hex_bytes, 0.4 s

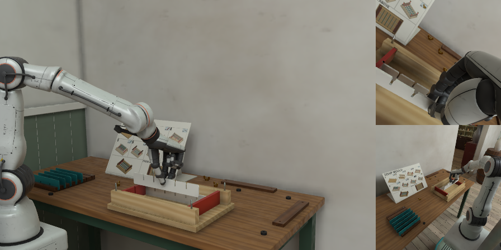R -91 431 1436, 3 100 7, 60 -8 80, 0, tips 22 57 176, 35 75 178, 10 76 177, -14 61 80, -31 60 72. Base. Camera 558, 0 16 99, 100 2 0

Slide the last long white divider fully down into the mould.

7F87E5854800800800FF9800800800800800800800800800800800800800800800800800800
